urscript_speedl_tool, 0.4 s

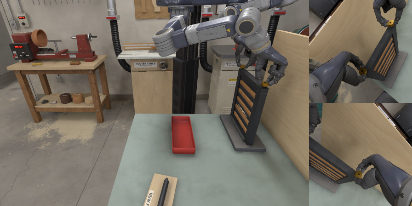R 404 261 641, 0 100 0, 100 0 1, 19, tips 16 27 124, 24 60 126, 6 61 125, -10 41 57, -22 41 51. L 418 262 861, 0 100 1, -84 0 55, 19, tips 14 -26 124, 24 -61 126, 6 -60 125, -10 -42 56, -22 -42 51. Base. Camera 578, -1 47 88, 100 3 0

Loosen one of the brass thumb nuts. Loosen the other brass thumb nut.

speedl(in_tool([0.001, 0.000, 0.000, 0.00, -0.01, -1.32]), a=5) # right
rq_move(244) # right
set_thumb([-0.004, -0.002, 0.002]) # right
set_index([0.000, 0.000, 0.000]) # right
set_middle([0.000, 0.000, 0.000]) # right
set_ring([0.000, 0.000, 0.000]) # right
set_little([-0.002, 0.004, -0.003]) # right
speedl(in_tool([-0.003, -0.001, -0.001, -0.01, 0.00, -1.33]), a=5) # left
rq_move(244) # left
set_thumb([0.000, 0.000, 0.000]) # left
set_index([0.000, 0.000, 0.000]) # left
set_middle([0.000, 0.000, 0.000]) # left
set_ring([0.000, 0.000, 0.000]) # left
set_little([0.000, 0.000, 0.000]) # left
set_base([0.000, 0.000, 0.000])
